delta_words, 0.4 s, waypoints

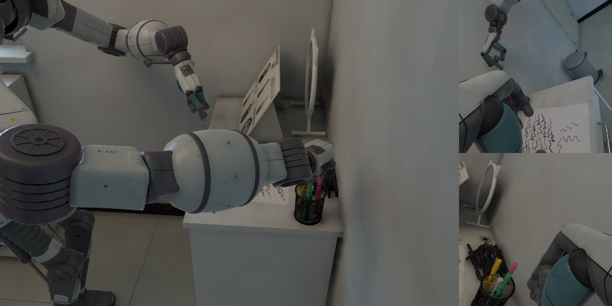R 200 645 808, 16 94 30, 67 -33 67, 0, tips 30 54 100, 26 60 154, 9 55 93. L -115 655 1167, 22 97 -4, -43 14 89, 38, tips 22 -18 144, 22 -98 145, 9 -54 92. Base. Camera 864, -1 57 82, 100 2 0

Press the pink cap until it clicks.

R left 32 up 12 near 71 cw 6 tipleft 1t501501500i500499500m500500500 L down 1 tipaway 0t500500500i499500500m500500499 B500500500
